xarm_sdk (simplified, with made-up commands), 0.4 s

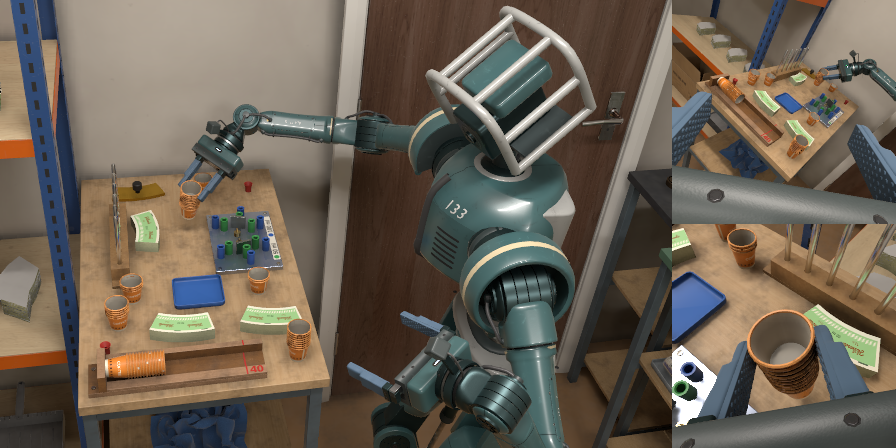R 574 -449 139, 62 54 -57, 75 -62 23, 47. L 297 339 395, 60 -77 -20, -75 -63 20, 110. Base. Camera 554 1231 1287, -15 -79 -59, -99 14 7
right.set_servo_cartesian([573.7, -448.9, 138.7, 157.7, -51.9, 68.6])
right.set_gripper_position(362)
left.set_servo_cartesian([297.4, 338.7, 395.3, 135.5, -73.3, -6.6])
left.set_gripper_position(850)
base.move(0.0, 0.0, 0.0)

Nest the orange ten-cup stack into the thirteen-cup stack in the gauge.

right.set_servo_cartesian([564.4, -397.7, 147.5, 150.5, -40.6, 86.4])
right.set_gripper_position(346)
base.move(0.1, -0.1, 0.0)
